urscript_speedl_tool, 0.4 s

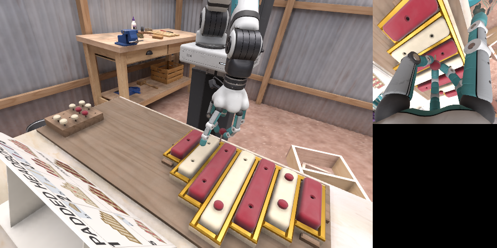R 144 329 492, -1 100 1, 88 1 -47, 19, tips 0 -17 146, 99 -32 141, 11 15 146, -10 14 146, -89 -29 145. Base. Camera 474, 5 54 84, 100 -9 0

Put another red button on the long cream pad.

speedl(in_tool([0.019, 0.184, 0.012, 0.00, 0.00, 0.18]), a=5)
rq_move(248)
set_thumb([0.000, 0.000, 0.000])
set_index([0.000, 0.000, 0.000])
set_middle([0.000, 0.000, 0.000])
set_ring([0.000, 0.000, 0.000])
set_little([0.000, 0.000, 0.000])
set_base([0.000, 0.000, 0.000])
